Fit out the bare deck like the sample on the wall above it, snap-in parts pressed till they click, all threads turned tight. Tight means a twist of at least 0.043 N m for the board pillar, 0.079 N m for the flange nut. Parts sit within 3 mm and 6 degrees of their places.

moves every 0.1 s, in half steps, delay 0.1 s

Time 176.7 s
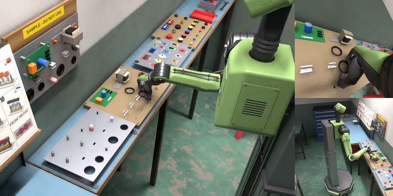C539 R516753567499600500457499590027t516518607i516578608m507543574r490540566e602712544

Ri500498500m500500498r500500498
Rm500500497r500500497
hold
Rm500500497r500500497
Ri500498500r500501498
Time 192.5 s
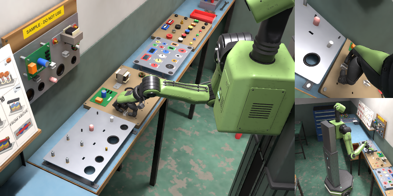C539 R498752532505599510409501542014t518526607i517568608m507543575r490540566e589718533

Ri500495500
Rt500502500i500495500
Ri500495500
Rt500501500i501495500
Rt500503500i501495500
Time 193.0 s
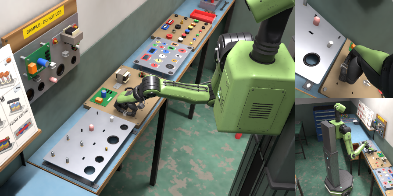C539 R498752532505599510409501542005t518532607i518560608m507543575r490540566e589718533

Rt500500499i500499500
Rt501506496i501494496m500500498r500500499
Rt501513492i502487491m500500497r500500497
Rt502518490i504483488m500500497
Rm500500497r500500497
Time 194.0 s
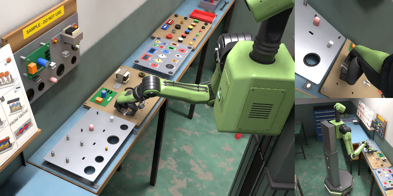C539 R498752532505599510409500542002t517534606i518558609m507544568r490540560e589718533

R504490501500504500500m500500497r500501497
R510470504499512501500
R528456511499524499500
R552450521497538497500m500501498r500501499
R560456522497542497500
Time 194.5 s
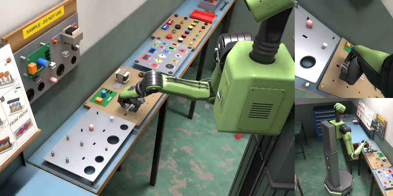C539 R502745534507599508416501554002t518534606i518558609m507544565r490542557e589717536

R550468518497536497500
R530480513500524497500
R511492506
hold
hold
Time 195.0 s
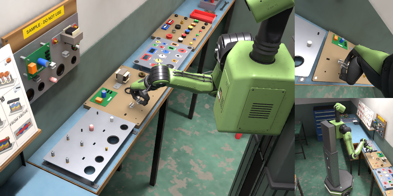C539 R511739537510599505430503571003t518534606i518558609m507545563r490542556e591712543

B500500503
B500500512
B500500526
R499500499 B500500539
R497500497 B500500550
B500500559
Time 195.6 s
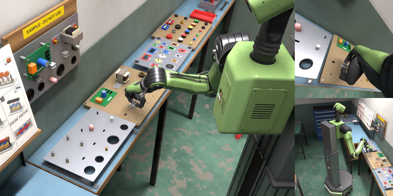C539 R506739531509599506425503566003t518534606i518558609m507545563r490542556e584712541

B500500567
B500500572
B500500575
B500500575
Rt502518490i504481486r500501500 B500500572
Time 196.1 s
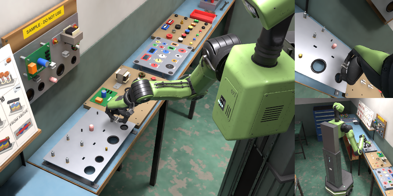C539 R489739504508599508411503545003t518534606i518558609m507545563r490542556e563713534

B500500567
B500500560
B500500551
B500500540
B500500528
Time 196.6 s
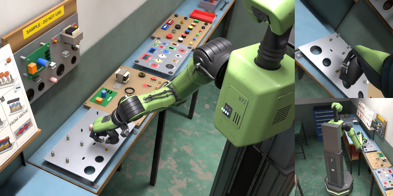C539 R480739475506599509402504522003t518534606i519558609m507545563r490543556e544713523

B500500515
R501500501
hold
hold
hold
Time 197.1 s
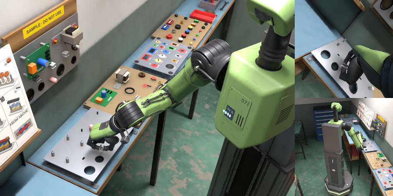C539 R479739469505599510401503516003t518534606i519558609m507545563r490543556e540713519

hold
R490500516499514501500
R482500533500530503500
R471504550500542506500
R465508558501544507500
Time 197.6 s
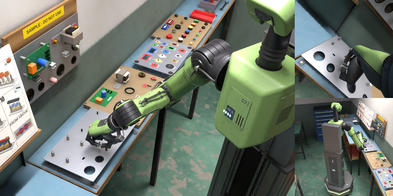C539 R477739474505600509405502531003t518534606i519558609m507545563r490543556e539711521

R469520551504522507500
R478526537507498504500
R490518521506492503500
hold
hold
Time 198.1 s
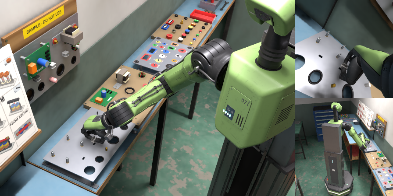C539 R471744484501599512409496542003t518534606i519558609m507545563r490543556e536705528

hold
Rt503517491
R500500500
hold
hold
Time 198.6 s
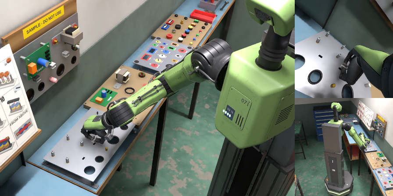C539 R471744484501599512409496542003t518534606i519558609m507545563r490543556e536705528

hold
hold
R499500499
hold
hold
R501500499
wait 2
R501504499500498500500
R503506500500496500500
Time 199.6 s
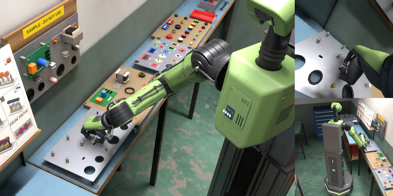C539 R471744483501599512409496541003t518534606i519558609m507545563r490543556e536705528

R503506500
R500506500
R499506499
R500504500500500500500i504481485
R500504500
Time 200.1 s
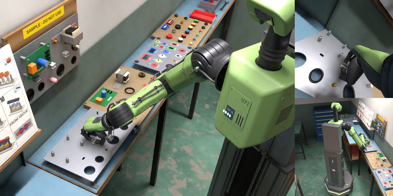C539 R471745483501599511408497540003t518534606i519558609m507545563r490543556e537705528

R500504500
hold
R500504500501500499500
R500502500
R500502500500500500500
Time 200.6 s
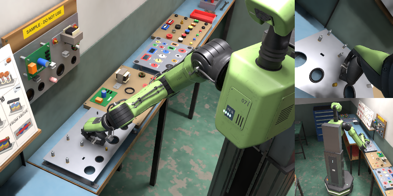C539 R471746483502599511408497540003t518533606i518558608m507545563r490543556e537706528

hold
hold
R500508500499504499500t504521489i506479483
R500514503497506497500t504524486i506476480
R500514503499506499500t505525485i507475479
